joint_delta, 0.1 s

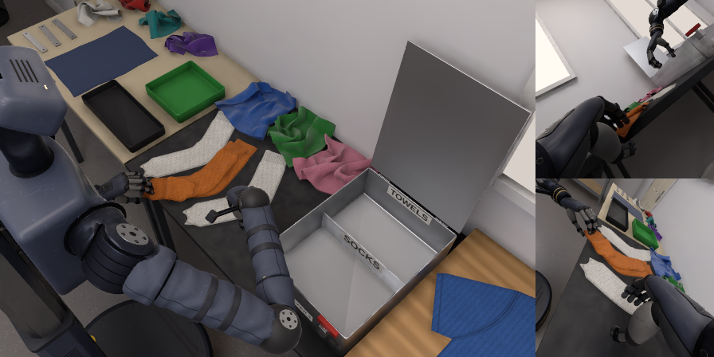R joints 44 52 -66 118 66 -53 -11, 422 -112 904, 0 0 -100, 36 93 0, 53, tips 15 13 124, 21 81 125, 4 81 125, -12 81 122, -27 82 109. L joints -1 59 -79 99 -114 -64 149, 306 203 794, 70 -38 -60, -53 29 -80, 31, tips 15 -24 124, 21 -70 125, 4 -70 126, -13 -68 122, -27 -71 109. Torso joints 762. Base. Camera -26 -738 2062, 41 46 -79, 73 -68 -1

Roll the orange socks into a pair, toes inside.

R500499500499500499500499t500500500i500500500m500499500r500500499l500499500 L501498500496497497502486t500492501i500505500m500506500r500506499l500505500 B500500500
